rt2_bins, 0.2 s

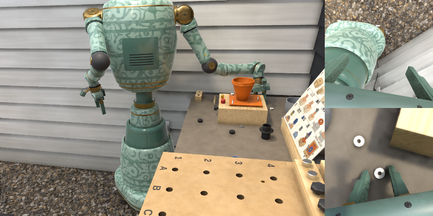R -46 -686 735, -32 -8 -94, -22 98 0, 36. L 44 266 728, 6 -10 -99, 91 40 1, 110. Base. Camera -1574 -17 1395, 92 -5 -39, -7 -100 -4

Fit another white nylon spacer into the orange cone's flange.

0 129 128 128 128 128 128 254 128 128 128 128 128 128 0 128 128 128
